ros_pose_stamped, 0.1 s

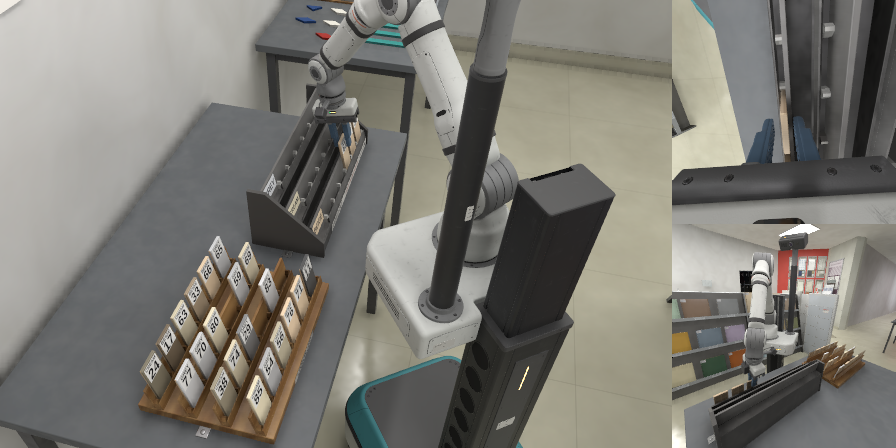R 536 103 123, -12 -17 -98, 58 79 -21, 22. Base. Camera -706 648 1113, 66 -28 -69, -38 -92 1
pose: {position: {x: 0.5358, y: 0.1027, z: 0.1229}, orientation: {x: -0.311, y: -0.945, z: 0.100, w: 0.031}}
gripper: {position: 0.0222}
base: {forward: 0.0000, left: 0.0000, turn_left: 0.000}

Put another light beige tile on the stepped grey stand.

pose: {position: {x: 0.5358, y: 0.1123, z: 0.1495}, orientation: {x: -0.311, y: -0.945, z: 0.099, w: 0.031}}
